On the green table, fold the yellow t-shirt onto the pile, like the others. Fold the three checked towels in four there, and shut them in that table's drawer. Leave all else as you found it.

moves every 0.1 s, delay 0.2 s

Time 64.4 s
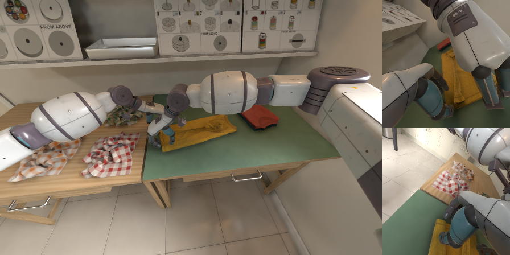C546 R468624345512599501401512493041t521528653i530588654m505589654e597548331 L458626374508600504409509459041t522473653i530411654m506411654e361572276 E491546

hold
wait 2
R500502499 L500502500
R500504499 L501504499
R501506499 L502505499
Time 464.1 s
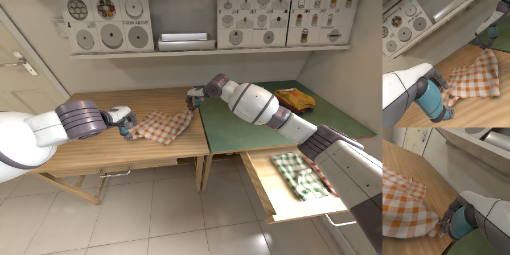C546 R502621410490599512435484575000t522552651i530571654m506571653e612588312 L432606347498599517511517402053t521479653i529406655m505405654e340559246 E491546

R494500499 L494500499 B500494500
R495500499500501500500 L495500499 B500495500
R496500499 L495500499 B500495500
R496500499 L496500500 B500496500
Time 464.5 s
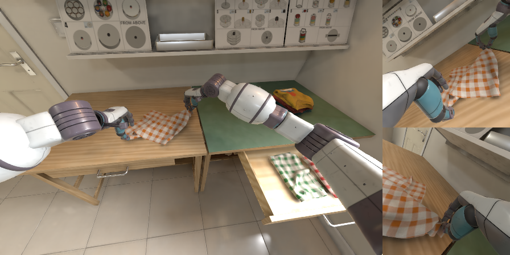C546 R499621410490599512435484575000t522552651i530571654m506571653e610588313 L429606347498599517511517402053t521479653i529406655m505405654e339558243 E491546

R497500500 L497500500 B500497500
R498500500 B500498500
L498500500 B500498500
R499500500
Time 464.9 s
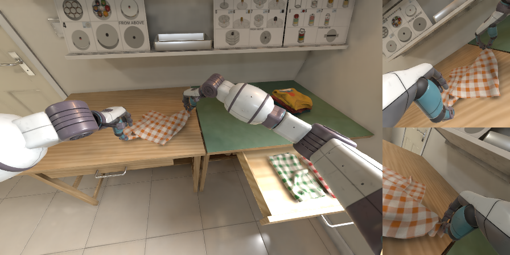C546 R497621409490599512436484575000t522552651i530571654m506571653e609589313 L427606347498599517511517402053t521479653i529406655m505405654e338558241 E491546

hold
hold
hold
L506501503498498500500t500502500i500498500m500499500
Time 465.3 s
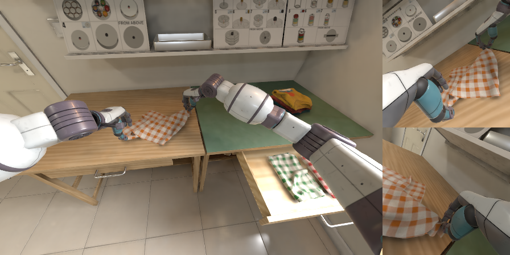C546 R497621409490599512436484575000t522552651i530571654m506571653e609589313 L427606347498599517511517402053t521479653i529406655m505405654e338558241 E491546

L513502505497495500500
L516503507496494500500t500503500i500497500m500497500
L517504507495494499500t500501500i500499500m500499500
L518505507494493499500t500504500i500496500m500496500
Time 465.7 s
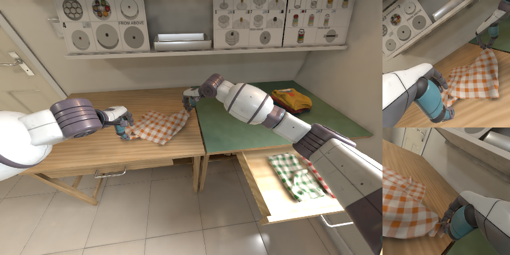C546 R497621409490599512436484575000t522552651i530571654m506571653e609589314 L429606348498599515514515402055t521480653i529404655m505404654e340559246 E491546

L519506507494492499500t500501500i500499500m501499500
L520507507494492499500t500505500i500495500m501496500e519505533
L521508507494491499500t500501500i500499500m500499500
L523509506494491498500t500504500i500496500m500496500
